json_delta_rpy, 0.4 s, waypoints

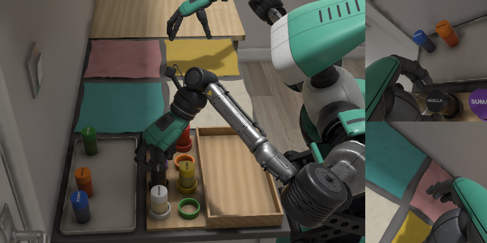R 497 -283 162, 0 0 -100, 100 0 0, 96, tips 15 -12 123, 21 106 124, 4 106 125, -13 107 122, -28 104 102. L 612 214 108, 0 0 -100, -88 -47 0, 46, tips 15 -16 124, 24 -77 125, 6 -77 125, -10 -40 66, -21 -39 59. Base. Camera 617 1008 863, -6 -78 -63, -100 7 1

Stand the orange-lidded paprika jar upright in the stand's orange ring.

{"left": {"position": {"x": 35.1, "y": -0.6, "z": 23.4}, "rotation": {"roll": 0.1, "pitch": 0.0, "yaw": 0.0}, "thumb": {"thumb_x": 0.1, "thumb_y": 0.3, "thumb_z": 0.0}, "index": {"index_x": -1.0, "index_y": -1.0, "index_z": 0.0}, "middle": {"middle_x": 0.0, "middle_y": -0.1, "middle_z": 0.0}, "ring": {"ring_x": -0.1, "ring_y": -0.3, "ring_z": -0.6}, "little": {"little_x": 0.1, "little_y": 0.2, "little_z": 0.3}}}
